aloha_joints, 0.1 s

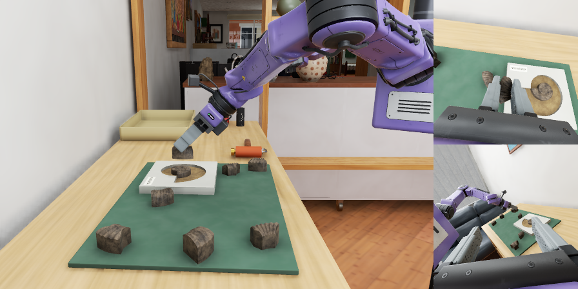R joints 139 59 26 104 47 -74 98, 487 -159 324, 1 100 -7, 98 -2 -18, 94. L joints 149 71 16 127 24 70 72, 522 388 148, 64 30 -71, 41 -91 -1, 24. Torso joints 698. Camera 25 1075 371, 49 -84 -26, -86 -50 0
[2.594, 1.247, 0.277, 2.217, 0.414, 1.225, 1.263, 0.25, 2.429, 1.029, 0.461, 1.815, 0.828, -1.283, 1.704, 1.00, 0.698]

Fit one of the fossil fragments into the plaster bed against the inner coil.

[2.455, 1.166, 0.391, 2.051, 0.666, 0.779, 1.055, 0.00, 2.427, 1.029, 0.462, 1.814, 0.828, -1.285, 1.704, 1.00, 0.698]
